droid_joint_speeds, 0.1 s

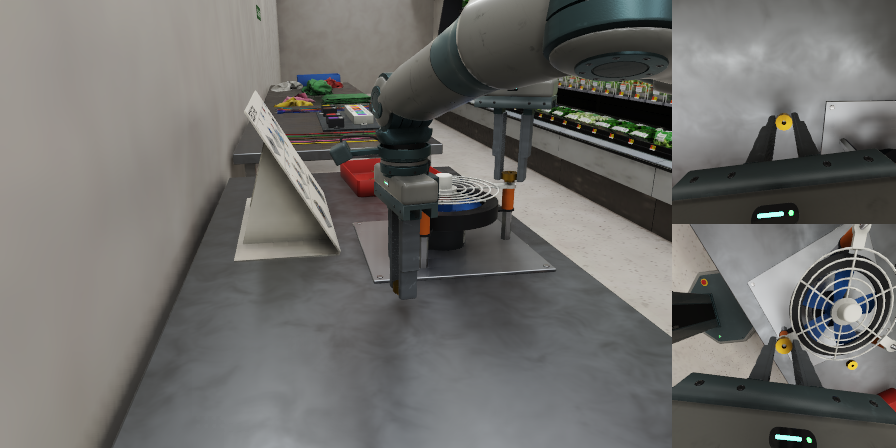R joints 104 26 -89 122 -75 90 -159, 457 -56 951, 0 0 -100, 97 -25 0, 29. L joints 111 42 -119 105 -78 72 87, 596 250 856, 0 -1 -100, 49 -87 1, 29. Torso joints 592. Camera 469 959 1189, 29 -90 -32, -96 -29 -3

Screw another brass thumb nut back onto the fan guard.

[0.11, -0.01, -0.17, 0.00, 0.02, -0.15, 1.72, 1.00, 0.36, -0.37, -0.01, -0.09, 0.43, 0.14, 1.95, 0.85, 0.006]
